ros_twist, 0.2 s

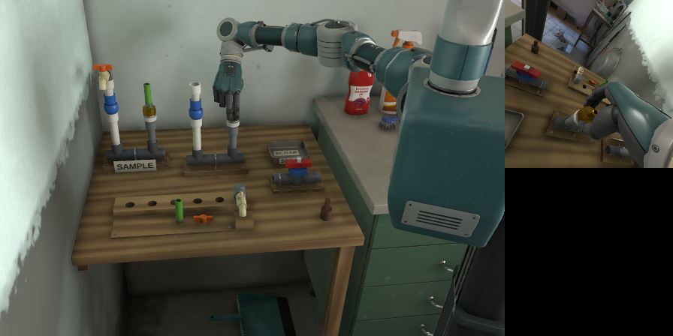R 553 -419 185, -1 0 -100, -24 97 1, 28, tips 17 24 124, 23 66 124, 7 68 124, -10 40 59, -21 40 54. Base. Camera 131 734 793, 25 -80 -54, -95 -32 3

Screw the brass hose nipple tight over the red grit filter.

twist: {linear: {x: -0.001, y: 0.003, z: 0.000}, angular: {x: -0.02, y: 0.00, z: -1.84}}
gripper: {position: 0.013}
thumb: {thumb_x: 0.000, thumb_y: 0.000, thumb_z: 0.000}
index: {index_x: 0.000, index_y: 0.000, index_z: 0.000}
middle: {middle_x: 0.000, middle_y: 0.000, middle_z: 0.000}
ring: {ring_x: 0.000, ring_y: 0.002, ring_z: -0.006}
little: {little_x: -0.001, little_y: 0.003, little_z: -0.007}
cmd_vel: {linear: {x: 0.000, y: 0.000}, angular: {z: 0.00}}
